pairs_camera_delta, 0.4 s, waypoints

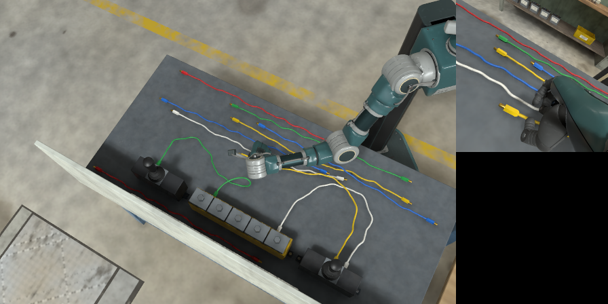R 98 17 1859, -17 30 94, 41 -85 34, 13, tips 17 27 106, 18 67 107, 6 43 74, -10 40 66, -21 39 60. Base. Camera 1760, -9 -38 -92

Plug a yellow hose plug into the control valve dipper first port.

position x=+1 y=+2 z=+6 rotation rx=+1.5 ry=+1.2 rz=+1.7 thumb thumb_x=+0 thumb_y=-1 thumb_z=+0 index index_x=+0 index_y=+0 index_z=+0 middle middle_x=+0 middle_y=+0 middle_z=+0 little little_x=+0 little_y=+0 little_z=+0 | base forward=+0 left=+0 turn_left=+0.0
